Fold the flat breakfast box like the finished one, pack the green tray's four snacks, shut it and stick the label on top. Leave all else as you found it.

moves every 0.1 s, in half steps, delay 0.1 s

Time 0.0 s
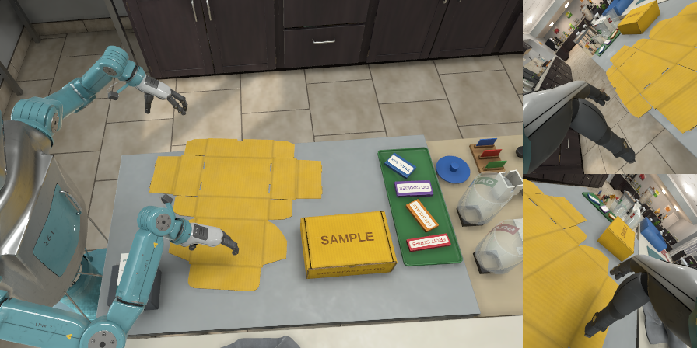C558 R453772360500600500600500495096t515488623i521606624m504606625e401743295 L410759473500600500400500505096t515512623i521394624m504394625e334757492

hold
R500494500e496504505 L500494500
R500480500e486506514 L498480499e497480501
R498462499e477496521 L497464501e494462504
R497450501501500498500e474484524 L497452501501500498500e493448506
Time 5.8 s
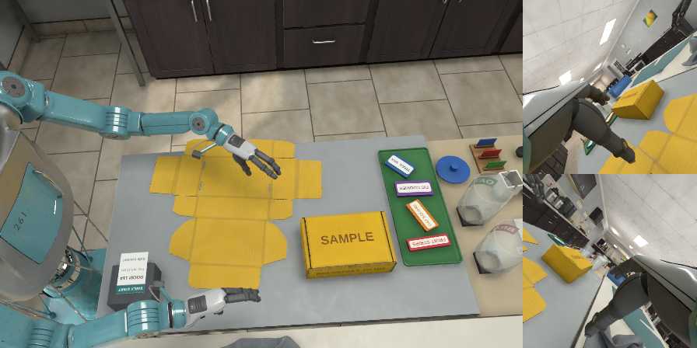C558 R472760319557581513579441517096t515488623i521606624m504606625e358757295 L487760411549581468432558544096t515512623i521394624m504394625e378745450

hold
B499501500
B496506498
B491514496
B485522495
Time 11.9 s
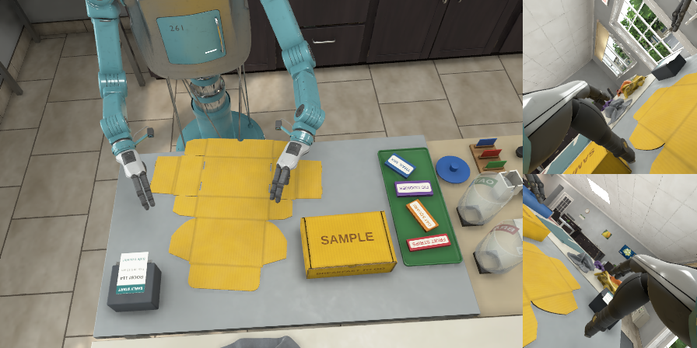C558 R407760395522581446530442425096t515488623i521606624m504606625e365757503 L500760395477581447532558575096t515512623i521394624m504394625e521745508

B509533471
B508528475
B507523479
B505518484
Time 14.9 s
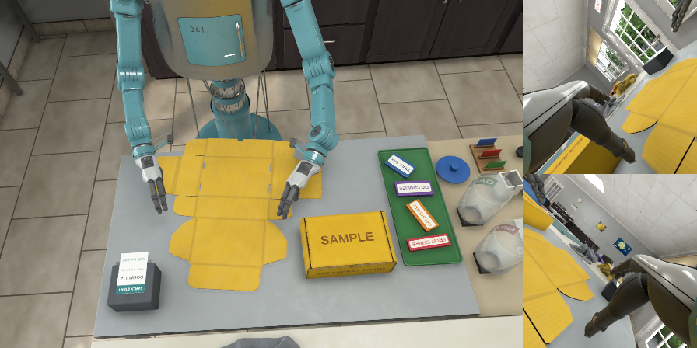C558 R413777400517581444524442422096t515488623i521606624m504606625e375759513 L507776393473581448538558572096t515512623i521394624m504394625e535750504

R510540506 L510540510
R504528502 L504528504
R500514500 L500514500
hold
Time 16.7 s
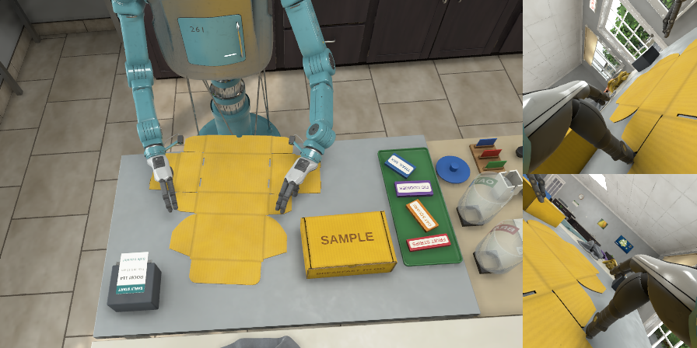C558 R417785407515583446523444420096t513487623i521606624m504606625e381762520 L505785403474583451540555573096t512512623i521394624m504394625e536755514

R494504526508500500500e478500514 L488506548508500498500t506501500
R496504526508500502500t505500500e480502514 L488506548508500496500t506501500
R496506526510500502500e486502514 L488506548508500496500t507500500
R494500522508502502500e490502512 L490500542508500498500
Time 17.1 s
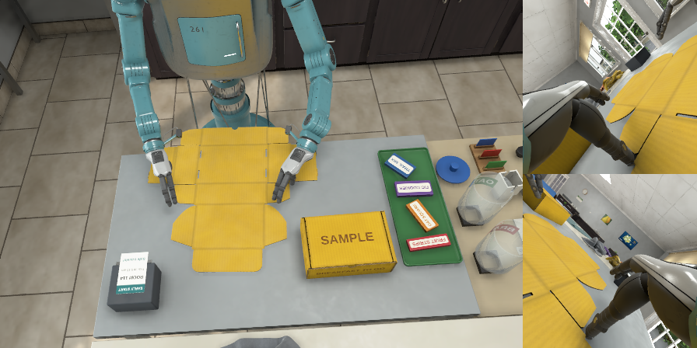C558 R415786414513587452525450417096t513487622i521606624m504606625e376763524 L503786414477587456543549576096t513514622i521394624m504394625e537758524

R490474508504502500500t508500501e490498500 L500476522t507498501
R486450492 L510452498t504499501
R488458488t499501500 L512458490t498499501
Rt495501500 Lt496499500
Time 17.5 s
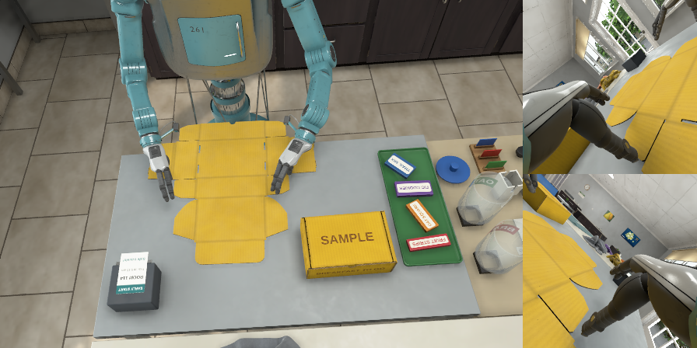C558 R414781415513588455525453415096t521487623i521606624m504606625e374762523 L503781418477588459543547577096t520513623i521394624m504394625e539758525

Lt496499500
hold
R500500500t499500500
hold
B495504504
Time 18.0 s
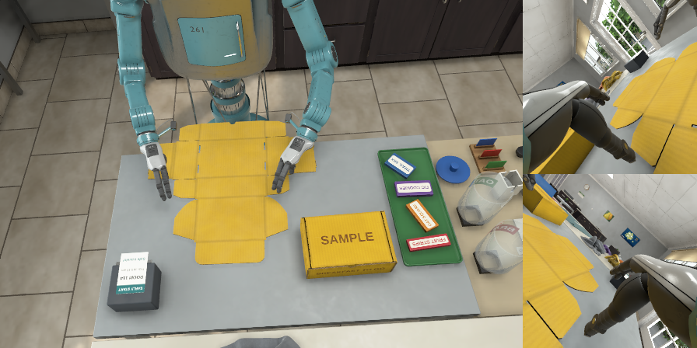C558 R413779414513588455524453415096t515488623i521606624m504606625e373762522 L503779417477588459543547577096t516512623i521394624m504394625e539757524

B485510509
B478515513
B481513512
B491506506
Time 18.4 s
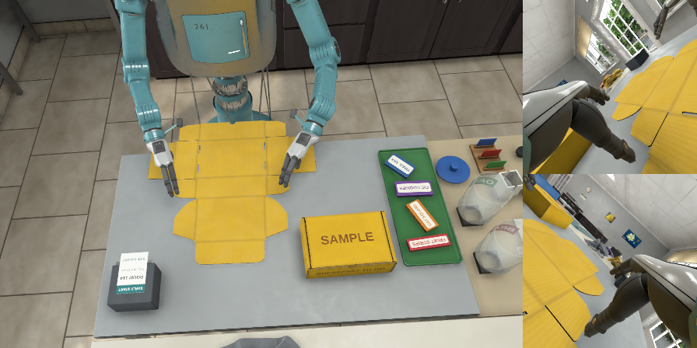C558 R421779420514588455527453416096t515488623i521606624m504606625e379762527 L512779426478588458541547578096t515512623i521394624m504394625e545757535

L496502494
hold
hold
hold
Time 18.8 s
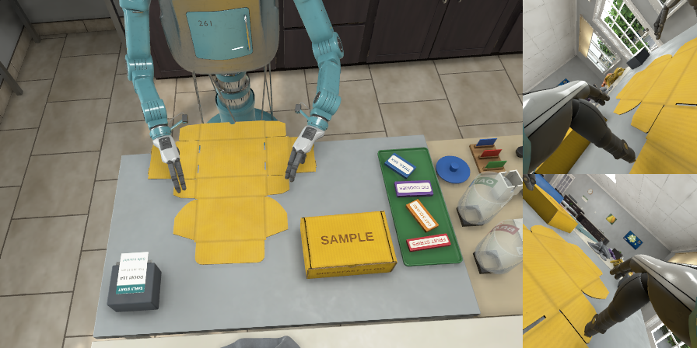C558 R422779421514588455527453416096t515488623i521606624m504606625e380762527 L513779427478588458540547578096t515512623i521394624m504394625e545757535

hold
hold
Rm500498500
Ri498500500m500481499
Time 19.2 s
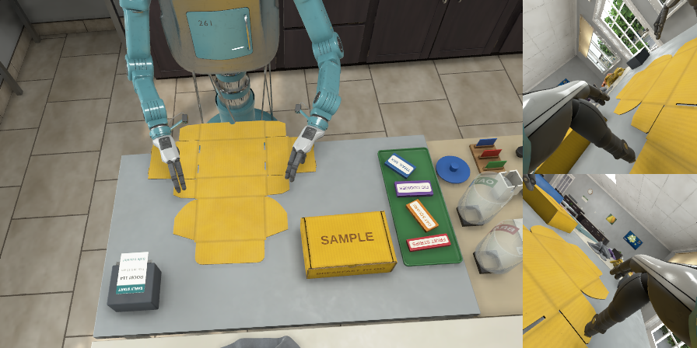C558 R423779421514588455527453416096t515488623i521606624m504606625e380762527 L513779427478588458540547578096t515512623i521394624m504394625e545757535

Ri496500500m500456485
Ri495500499m501445462
Rm502460457
Rm502483470
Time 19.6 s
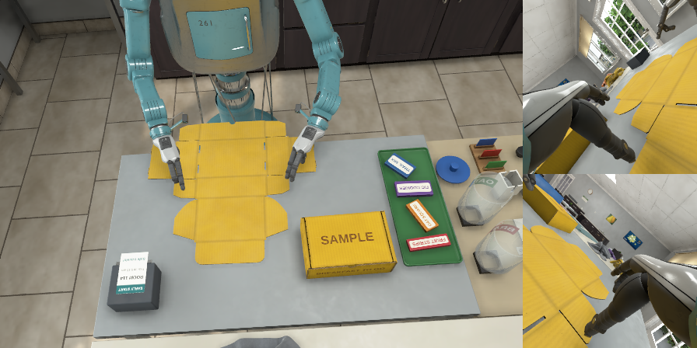C558 R423779421514588455527453416076t515488623i517605624m505552599e380762527 L513779427478588458540547578096t515512623i521394624m504394625e545757535

Rm501496487
Rm500499493
Rm500500495
R500500500500498500500t500507501i499492502 L496498500
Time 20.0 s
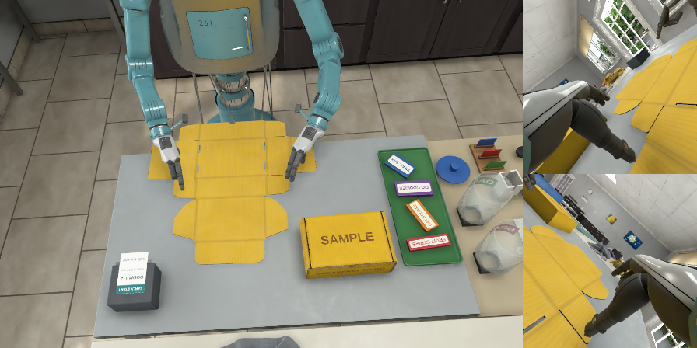C558 R423779421514588455527453416072t515488623i516606623m506544576e380762527 L513779427478588458540547578096t515512623i521394624m504394625e545757535

R500504498504488504500t500513501i500485502 L474482503502508496500
R498510494508476508500t500514500i500482495 L448466506504518492500
R496512492510468508500t500513494i500486491 L429480511511534484500
R494512494510466508500t499513487i500489483 L423506519515550477500
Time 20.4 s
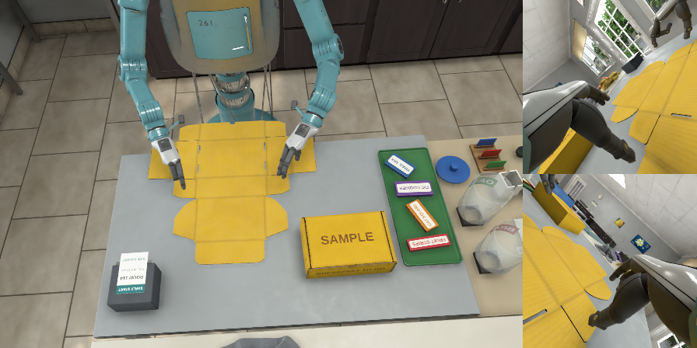C558 R422781420516591461541458419045t516504623i516585620m506544574e371758521 L504775428479591464553542574096t515512623i521394624m504394625e545756530

R496512496510466508500t500512484i499497492 L425522523517562471500
R496512496510468508500t500505491i500497493 L423526525519566471500
R494514496510468508500i500499499 L421528525519566471500
R494514496510466508500t500506500i501493499m500500498 L419528525519564471500
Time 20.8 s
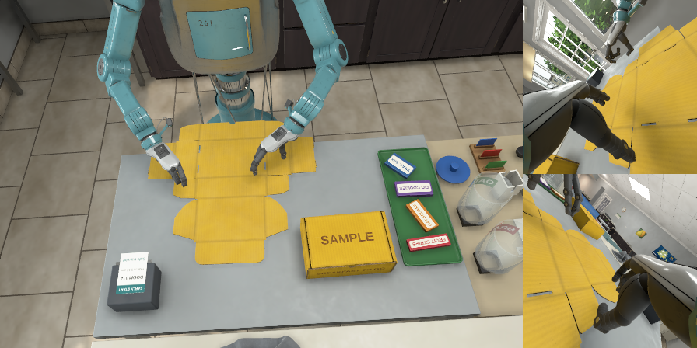C558 R422783420518594470559465428032t516515609i515579609m506544574e363751514 L490780433486597482584521550096t515512623i521394624m504394625e546751519

R494512496510466508500t500501500i500499500m500499500 L421528523519562471500
R494510498510468508500t500506498i501495498m500500499 L425528523517560473500
R496512498510468508500t501510497i502491496m500500497 L445530518513544480500
R496512498510466510500t501513495i502488495m500500497 L468532511508526488500
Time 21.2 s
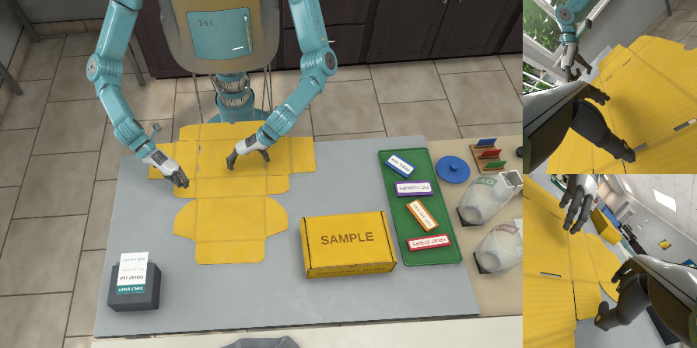C558 R420786419517597482579475444022t516521608i517572607m506544572e360742504 L474787439503600499600497507096t515512623i521394624m504394625e531742500

R496512498510466510500t500495499i499505500m500500502 L486536505504512494500
R494512500510468510500 L494536502
R492512500510468508500 L500536500
R492512498510468508500 L502544500
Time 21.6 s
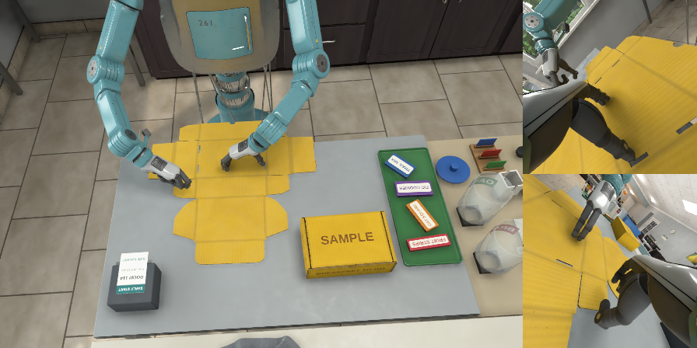C558 R419789420513599492592485463028t516517607i516576607m506544574e365738496 L471792440504600499600496502096t515512623i521394624m505396624e527742499

R494516496508474508500 L504544502
R496520496506482506500 Lm498497502
R498522498 Lm497497503
R500522498 Lm497497503
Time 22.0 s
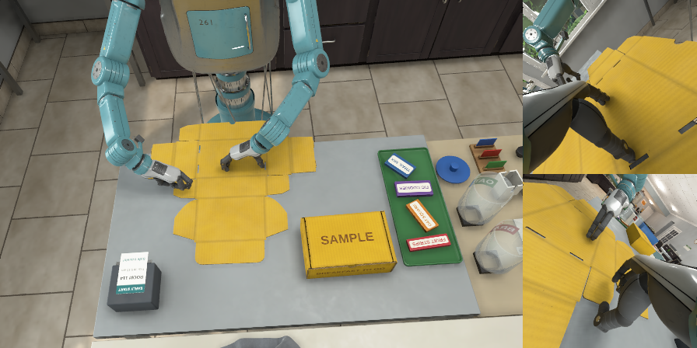C558 R418792420510599498596489476029t516516607i516577607m506544574e370735491 L471793439500600498600500501096t515512623i521394624m506397623e527742499

R498526496500500500500 Lm496496503
R498524496 Lm496495504
R506516496 Lm495494504
R514508497 Lm495493504
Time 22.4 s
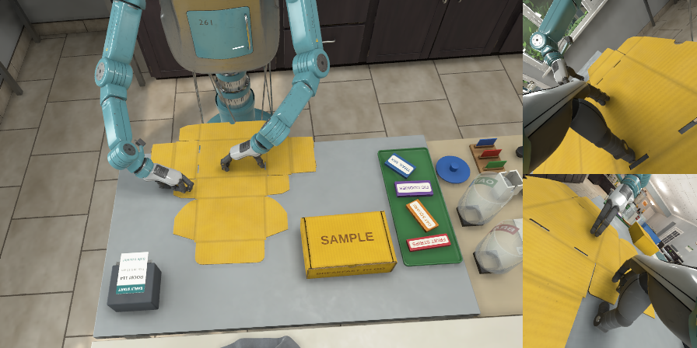C558 R418796420510599498597489476029t516516607i516577607m506544574e373736490 L471792439499600498600501501096t515512623i521394624m506397624e528743499

R518504495 Lm495491503
R518502495 Lm494491502
R516494497498500494500 Lm494490501
R516486497497500486500 Lm494489500
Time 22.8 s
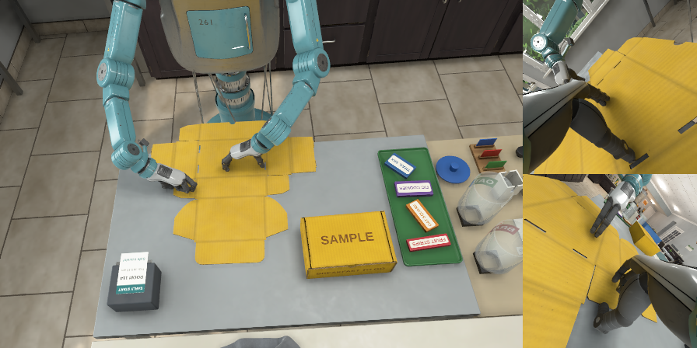C558 R421796420511599497596489476032t515514608i516577607m506544574e374736490 L471792439498600498600502501096t515512623i521394624m505398626e528743499

R514476497495500476500t501503499 Lm493488500
R516468497493500468500t501505498 Lm493487499
R520464497491500464500
R526460497491500464500t502507497 Lm493486499
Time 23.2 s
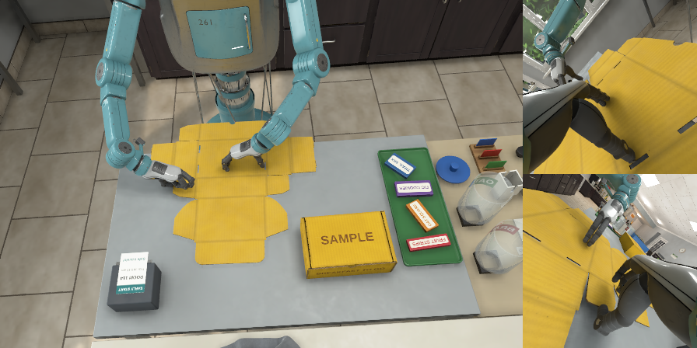C558 R422789420529595492592470477033t515513608i516577607m506544574e371738493 L471792440498600498600502501096t515512623i521394624m504397626e528743499

R536464499493500470500t502507497 Lm493486499
R546472502497500478500 L502540504505498484500m495488499
R564486501502498494500t503504498
R576502499506498512500 Lm498497500
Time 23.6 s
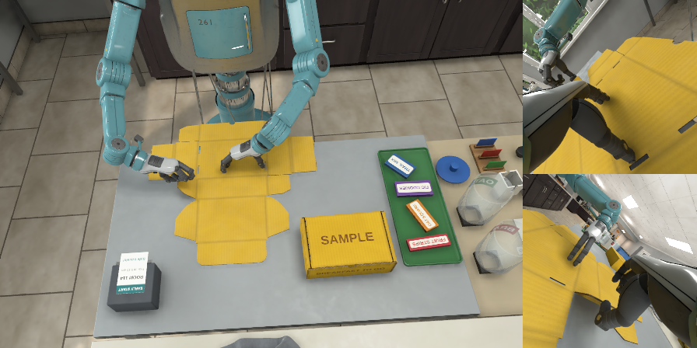C558 R427780420543590489587456478025t515520605i516577607m506544574e370740495 L471793439499600498600501501096t515512623i521394624m500385624e528743500

R580518499507500526500t502498501 Lm498501501
R574530499509502532500t501494502e535484471 Lm500506502
R570518495509502528500t500495502 Lm500509503
R564524499507500528500t499496501 Lm501510504
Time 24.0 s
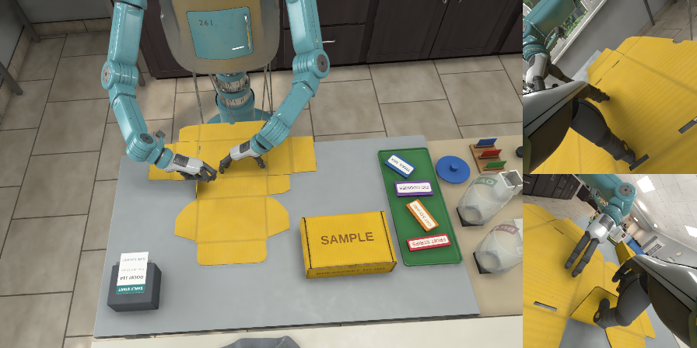C558 R444783420522597495594477476027t518519606i516577607m506544574e379736489 L471793439500600498600500501096t515513623i521394624m499381622e527743499

R556538498505500522500t499496501 Lm502513504
R546546498503500514500 Lt500498501m502515505
R532548497 Lm503517505
R522544497500500502500 Lt500497501m503520505
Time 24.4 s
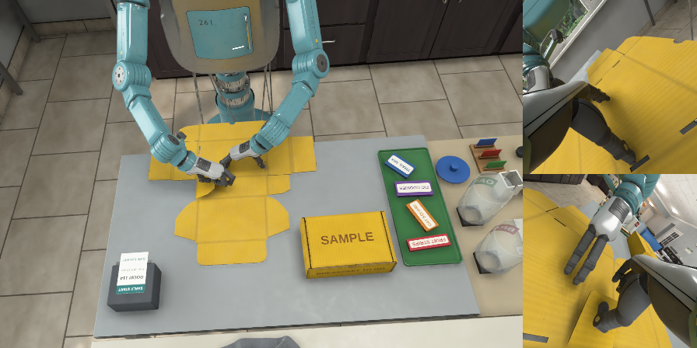C558 R452790421511599497596489476030t517515607i516577607m506544574e388735486 L471793439499600498600501501096t515514622i522395624m499382623e527743499

R510530498t499500500 Lm504522505
R504514498 Lt500496501m504524505
Lt500495501m505525505
R500512498t499501499 Li499498499m505527504
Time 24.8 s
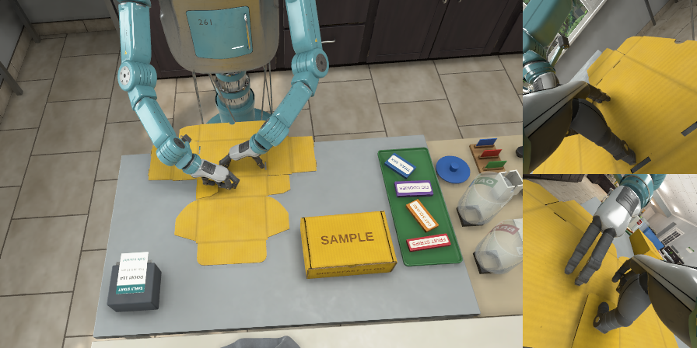C558 R454793421510599497596490476031t516515607i516577607m506544574e393735486 L470793439499600498600501502096t515513622i522396625m500384623e527743499

R488492498 Lt500494502i499497499m505529505
R476470497 Lt500494502m505530504
R462454496 Lt500493502i499497499m505529504
R452454498 Lt499493502m505529503
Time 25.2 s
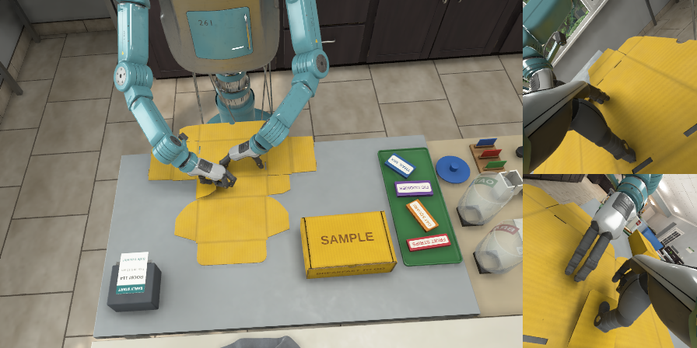C558 R451789420510599497597490476029t515517607i516577607m506544574e389735486 L470793439499600498600501502096t516512623i521393624m503389624e527743499

R446466498502500500500 Lt499493502i500501500m504527503
R442474498t500498502i499502502 Lm504525503
R448464506500500498500t500492509i499508510 Lt499495501m503523503
R457452518498504496500t500489515i499513518
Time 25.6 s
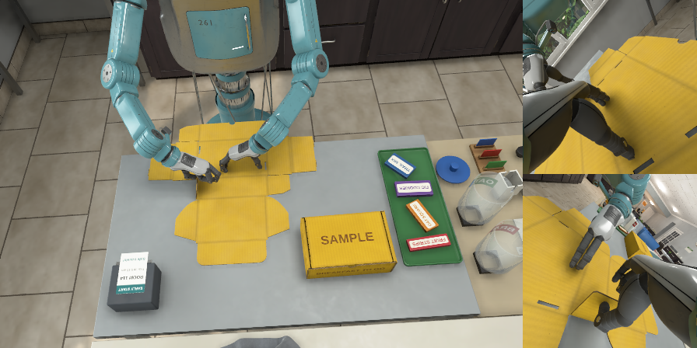C558 R440782421510599497596489476031t515515608i516579609m506544574e379734487 L470792439499600497600501502096t516508624i521394624m505398625e527743499

R472456545496510490500t498486514i500513514e420512543 Lt499497500m501518503
R485470575495516484500t499483508i501515506 Lt500499500m501515503
R492480596493520480500t502483502i501511500 Lm501512504
R494484604491522478500i500509498 Lt500501500m500510504
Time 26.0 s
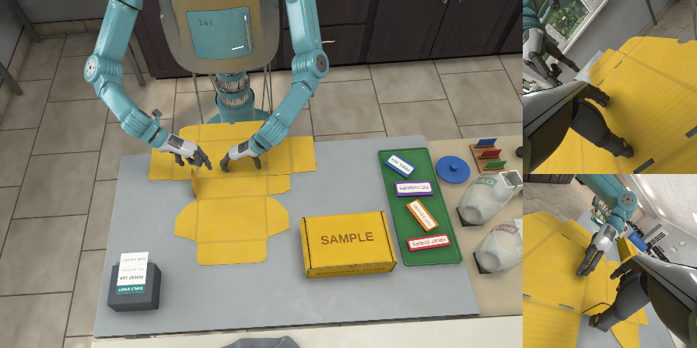C558 R434773432518598492593480468061t514496624i515600625m506544574e363736496 L470792439499600497600502502093t515507624i521394624m506403625e527743499

R496486606491522476500t500494499 Lt500501499m500508503
R496486608491522476500 Lt500504499m500506503
R496488608491522476500 Lt500505499m500504503
R498494606491520476500 Lm500503503
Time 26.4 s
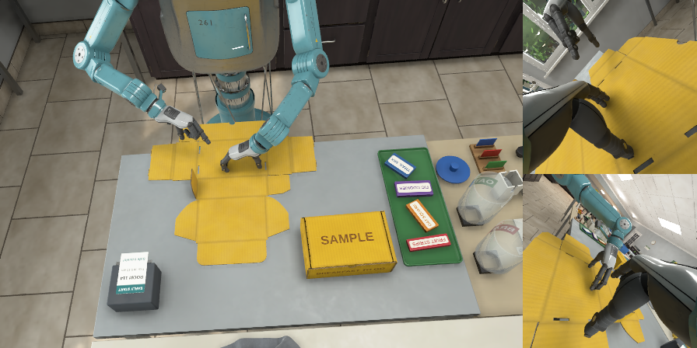C558 R433769455532593481582463456070t515488623i515601625m506544574e347741518 L470792439498600497600502502096t515509623i521394624m505402626e527743499

R508510600491518480500 Lm500501503
R518530593491514486500 Lm500500503
R526544589492512488500 Lm499499503
R527550583494512490500 Lm499498502
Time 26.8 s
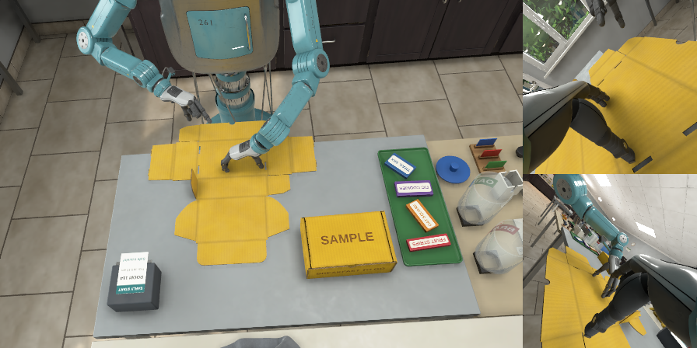C558 R436772475541586470570449450070t515487623i515601625m506544574e342745543 L470792439498600497600502502096t515512623i521394624m505400626e527743499

R518536555496508494500 Lm499497502
R507516520 Lm499496502
Lm499496502
Lm499495502
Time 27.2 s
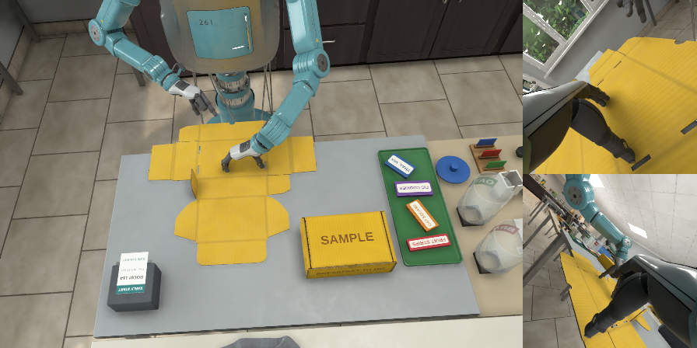C558 R439777485543584465565445448070t515487623i515601625m506544574e348748560 L471792439498600497600502502096t515512623i521394624m505399626e528743499

Lm499494501
Lm499493501
Lm499492501
R498504494 Lm499492501
R498504492 Lm498491501
R498504494 Lm498491501
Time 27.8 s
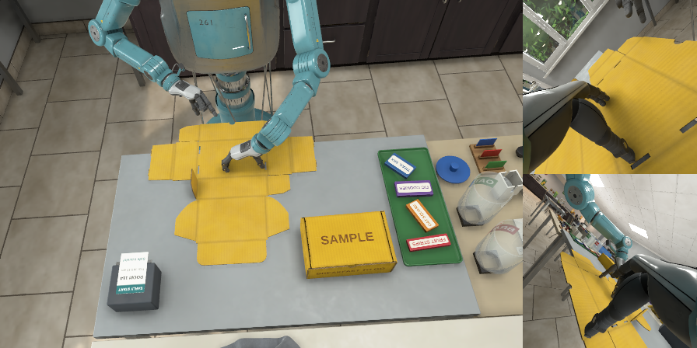C558 R439778485543584466565445448070t515487623i515601625m506544574e348748560 L471792439498600498600502502096t515512623i521394624m505397625e528743499

Lm498490501
hold
R498502496 Lm498489500
Lm498488500
Ri501505498
Ri502505498m499501511 Lm498488500
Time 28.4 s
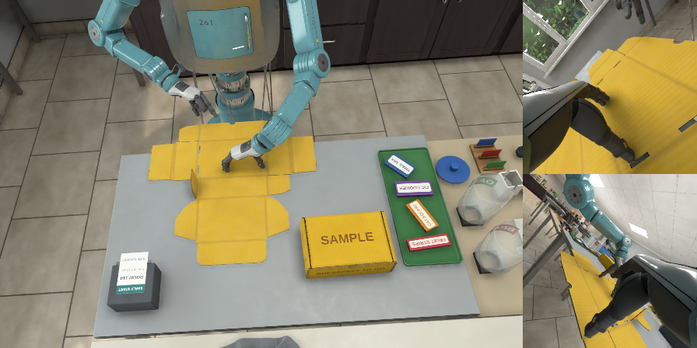C558 R439778485543584466565445448070t515487623i515601625m506544574e348748559 L472792439498600498600502502096t515512623i521394624m505396625e528743500

Ri504505499m499509532 Lm497487500
Ri505505499m498538546
Rm499559537
Rm499551517 Lm497486499
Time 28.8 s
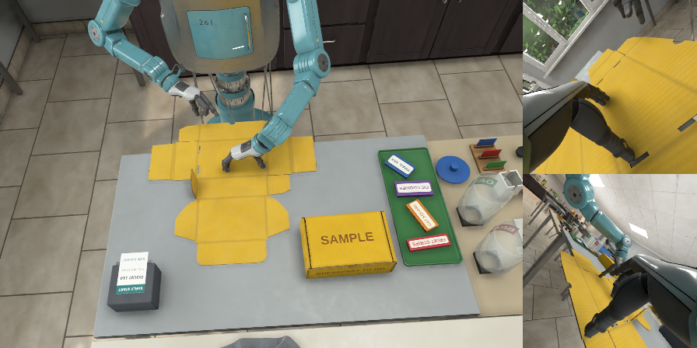C558 R439778485543584466565445448083t515487623i520605624m505565617e348748559 L472792439498600498600502502096t515512623i521394624m504396626e528743500

Rm500525501
Rm500510499
hold
hold
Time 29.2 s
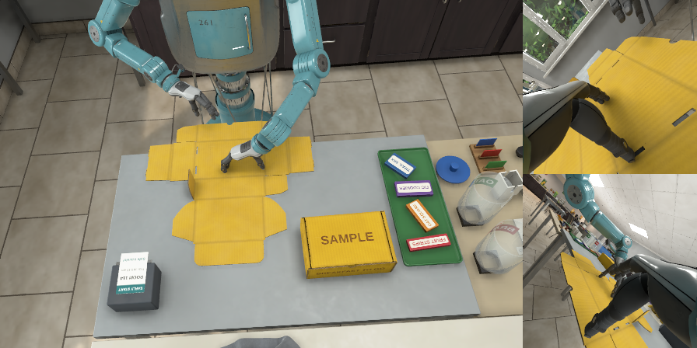C558 R439778484543584466565445448096t515487623i521606624m504605625e347748559 L471792439499600498600502501096t515511623i521394624m503389625e528743500

R512542496 Lm499495500
R524576495500498500500 Lt501502500m499496501
R523568481 Lm499497501
R513536465 Lt501502499m499498501
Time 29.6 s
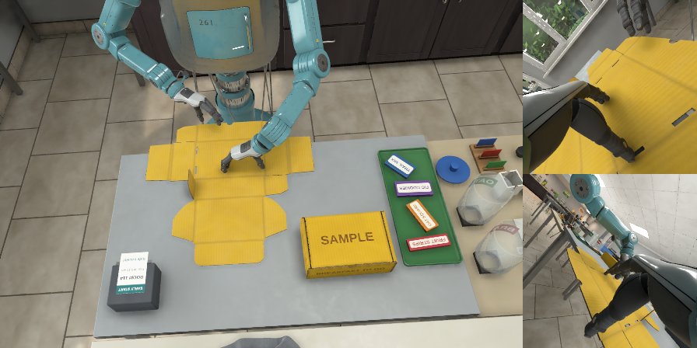C558 R442787484543584466566445448096t515487623i521606624m504606625e350750558 L471792439499600498600501502096t515511623i521394624m503388624e528743500

R506504460 Lm500499501
R502480462 Lt501502499m500500501
R500456462t497504501e501504476 Lm500501502
R500438462t494508503e501502474 Lm501502503
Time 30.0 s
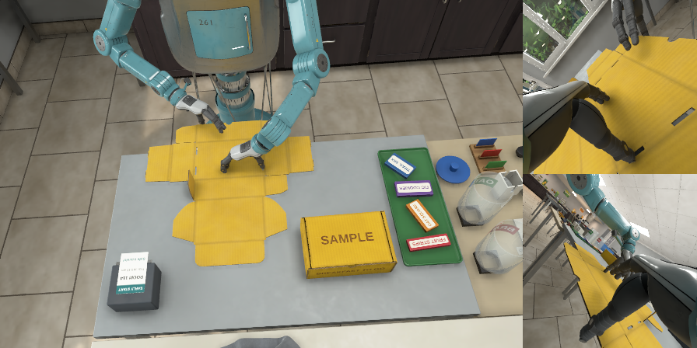C558 R443786477542584467566446447096t521478619i521606624m504606625e352753551 L471793439499600497600501502096t515513622i521394624m502389624e528743499

R502432454t493513504e503504462 Lm502503503
R502438442t491516505e506504450 Lm503505503
R501452426498504500500t490519506e518510447 Lm503506503
R499470416498512500500t490519506e530514449 Lm504507503
